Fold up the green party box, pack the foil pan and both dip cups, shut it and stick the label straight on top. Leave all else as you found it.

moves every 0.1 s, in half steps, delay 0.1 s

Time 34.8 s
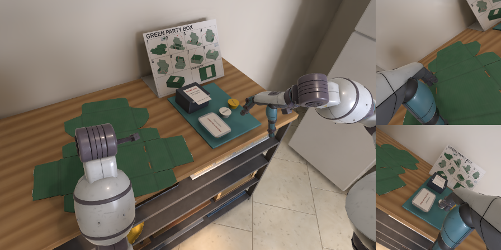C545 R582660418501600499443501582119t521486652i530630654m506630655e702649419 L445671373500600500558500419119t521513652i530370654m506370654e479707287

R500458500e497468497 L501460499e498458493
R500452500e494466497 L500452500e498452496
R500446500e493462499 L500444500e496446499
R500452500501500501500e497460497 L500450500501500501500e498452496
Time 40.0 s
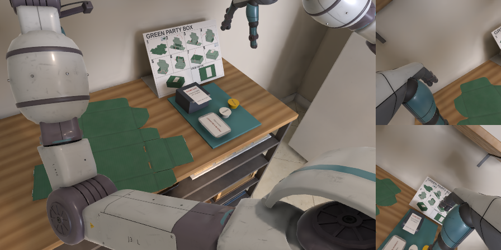C545 R553595456500600500443500582119t521486652i530630654m506630655e675581444 L416605410500600500558501419119t521514652i530370654m506370654e457630313

hold
hold
hold
hold
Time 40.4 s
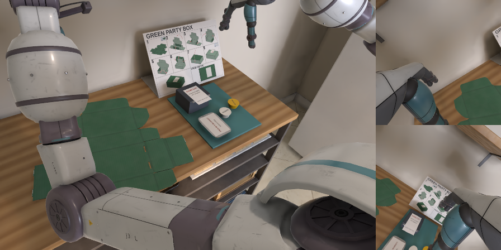C545 R553595457500600499443501582119t521486652i530630654m506630655e675581444 L415606411500600500558500419119t521514652i530370654m506370654e457630313

hold
R496504502
R494506497499498501500
R491508492494496503500
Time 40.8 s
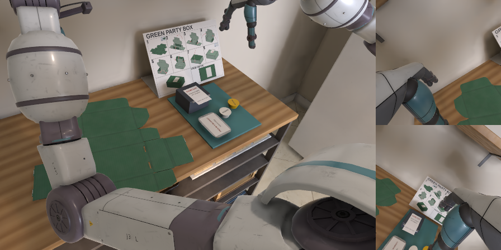C545 R552595457500600499443501582119t521486652i530630654m506630655e675582444 L415606411500600500558500419119t521514652i530370654m506370654e457630313

R488512486493496504500
R482518484492496506500
R478524480490494507500e501508499
R474528475489492509500e504508498
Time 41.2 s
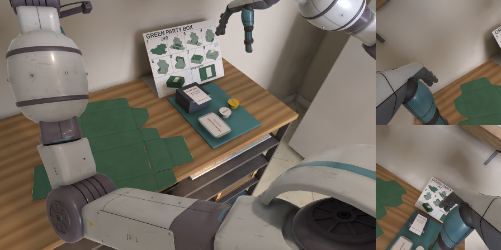C545 R549599454497600494440503580119t521486652i530630654m506630655e675584444 L415606411500600500558500419119t521514652i530370654m506370654e457630313

R472530471485492510500e503512497
R469532466483492512500e503518497
R468534462481492515500e503518497
R465536456478490515500e503522497
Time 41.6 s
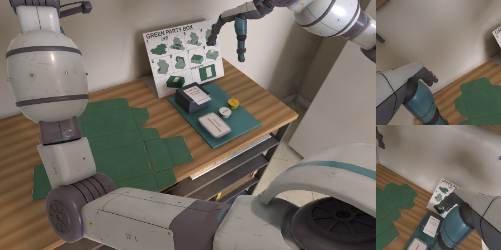C545 R542605446490598482435507575119t521486652i530630654m506630655e675586444 L415606411500600500558500419119t521514652i530370654m506370654e457630313

R462536453474490516500e503524494
R461534450472492518500e504524493
R463536443471494519500e507528493
R464536439467494521500e505532494
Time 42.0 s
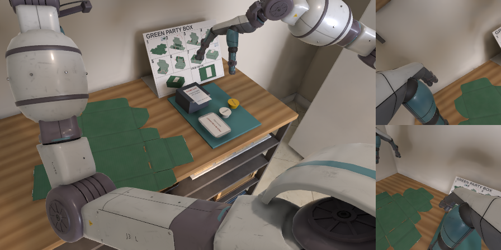C545 R534613435480591463429512569119t521486652i530630654m506630655e675591443 L415606411500600500558500419119t521514652i530370654m506370654e457629313

R461528439464496524500e505532491
R463524440461498524500e507532490
R464520439458500524500e505532488
R465518440457502526500e507536487
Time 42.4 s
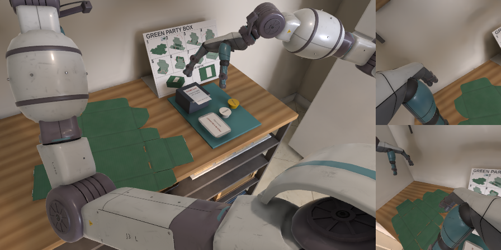C545 R525618420468573440425518563119t521486652i530630654m506630655e675597441 L415606411500600500558500419119t521514652i530370654m506370654e457630313

R467512445454504526500e508538486
R471508451451506526500e508538486
R473506458450510524500e509540484
R475502468447514524500e509540484
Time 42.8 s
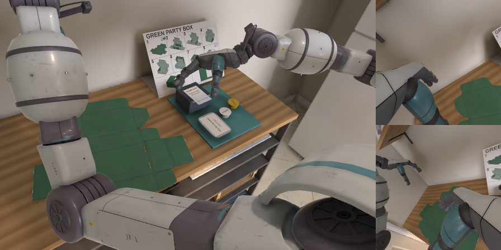C545 R517619408455542422423525558119t521486652i530630654m506630655e676605439 L415606411500600500558500419119t521514652i530370654m506370654e457630313

R475492480444518525500e508538483
R476488491440522523500e506540481
R476480502436526522500e502540483
R475472515429528521500e497540483
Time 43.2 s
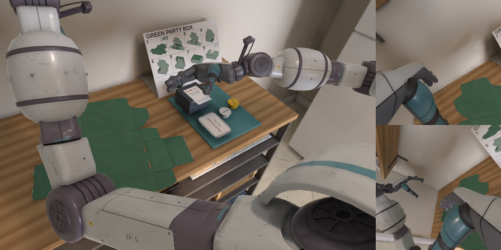C545 R511615404439499421426536556119t521486652i530630654m506630655e678613435 L415606411500600500558500419119t521514652i530370654m506370654e457630313

R474464531422528523500e490542485
R475452548415530524500
R478452562407530523500e476540488
R483452571400526525500e467542488
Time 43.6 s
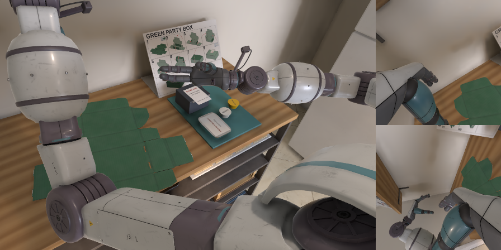C545 R505604414429448452429555544119t521486652i530630654m506630655e675622432 L415606411500600500558500419119t521514652i530370654m506370654e457630313

R487460581395524528500e461540491
R492472585391524532500e456540492
R497492582389522534500e453538489
R503510579389520534500e453538489
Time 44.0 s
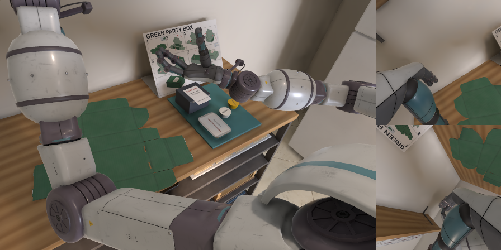C545 R503595435441421519421561509119t521486652i530630654m506630655e668631430 L415606411500600500558500419119t521514652i530370654m506370654e457630313

R507532569392520533500e453538486
R508554556395522533500e451538485
R509560544396522535500e451534485
R508574529402524535500e451534485
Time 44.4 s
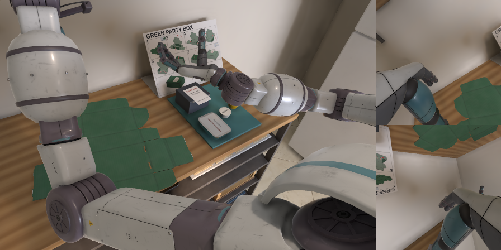C545 R506605451466451580408535483119t521486652i530630654m506630655e658639427 L415605411500600500558501419119t521514652i530370654m506370654e457630313

R505580515409526533500e450532483
R502578504415526533500e450528483
R500574497422528534500e451526485
R498572490429528532500e451524485
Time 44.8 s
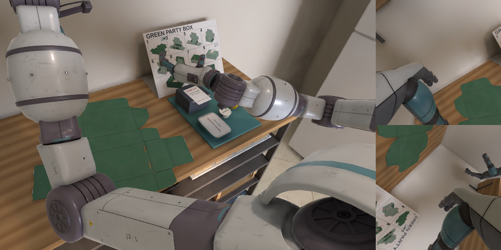C545 R508624455489508599401500489119t521486652i530630654m506630655e648645423 L415606411500600500558500419119t521514652i530370654m506370654e457630313

R494564486436530531500e453522486
R491558481442532530500e451518485
R489554479446532529500e454516485
R489548476450532527500e457514485
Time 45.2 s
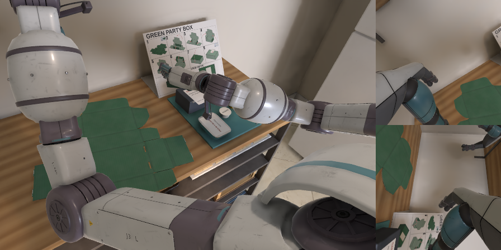C545 R507641451504552585404478518119t521486652i530630654m506630655e638650420 L415606411500600500558500419119t521514652i530370654m506370654e457630313

R489544476454534526500e458512486
R488542475458534524500e458512486
R486536474463532523500e461512486
R488532472467532521500e463510487
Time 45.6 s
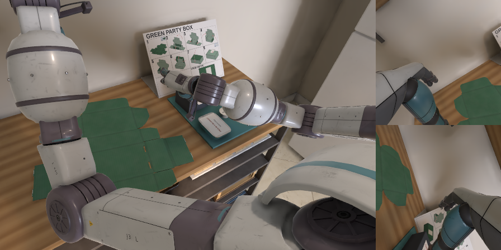C545 R505652445510578561418472550119t521486652i530630654m506630655e629653417 L415606411500600500558500419119t521514652i530370654m506370654e457630313

R488528472468534520500e463508487
R489526473471532519500e466506487
R489522473474530516500e468506487
R493520475476530514500e468506487
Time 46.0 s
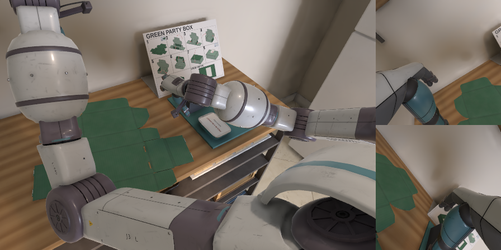C545 R503658438510592539437475574119t521486652i530630654m506630655e621655414 L415606411500600500558500419119t521514652i530370654m506370654e457630313

R492516476478530512500e471504487
R492514476481526512500e473504488
R492512479483524509500e474502490
R495516479485524508500e477504489
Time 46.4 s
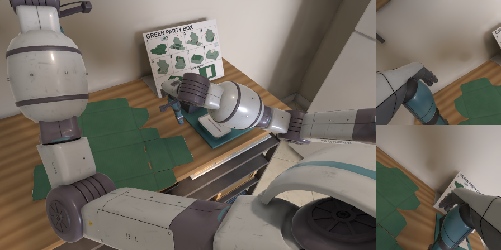C545 R501662432507597522457483589119t521486652i530630654m506630655e615656411 L415606411500600500558500419119t521514652i530370654m506370654e457630313

R494508480488522508500e478502491
R495508485489518506500e483502492
R497508486490516505500e484502493
R498504487492514503500e486500495
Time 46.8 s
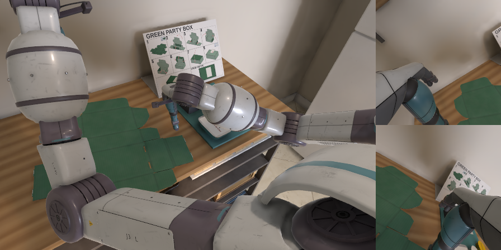C545 R500665428504599511472490596119t521486652i530630654m506630655e611657409 L415606411500600500558500419119t521514652i530370654m506370654e457630313

R497502489494512503500e488500495
R498502493496510502500e491500495
R498504493496506502500
R498502496499504501500
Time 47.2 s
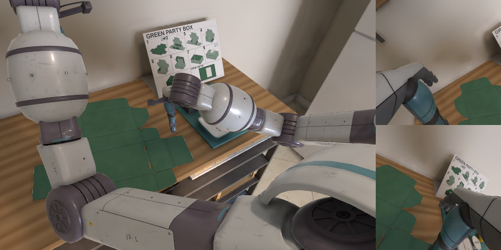C545 R499665425503600506481494598119t521486652i530630654m506630655e608657407 L415606411500600500558500419119t521514652i530370654m506370654e457630313

hold
hold
R496506510500504500500t500502501i500499501m500498500 L481548494501498501500t500499500i500501500m500502500
R492514520500508500500t500505501i500495501m500495500 L464596486500496503500t500495501i500505501m500505500
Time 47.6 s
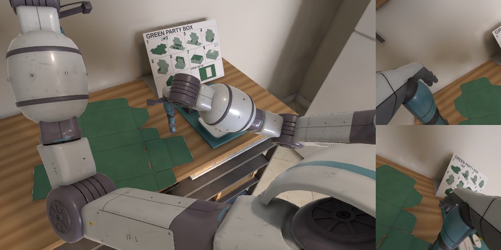C545 R499665425502600506482494598119t521486652i530630654m506630654e608658407 L415606411499600501558501419119t521514652i530370654m506370654e457630313

R489520523499508499500t500508501i500492501m500492500e493498504 L453622480500496503500t500492501i500508501m500508500
R488514524500508500500t500509501i500491500m500490500 L451612482503496503500t500490501i500509501m500510500
R491512524500508500500t500510500i500495498m500489500 L454612482501496501500t500490500i500510500m500511500
R492514523500508500500t500510500i500497498m500489500 L460614482500496503500t500490500i500510500m500511500
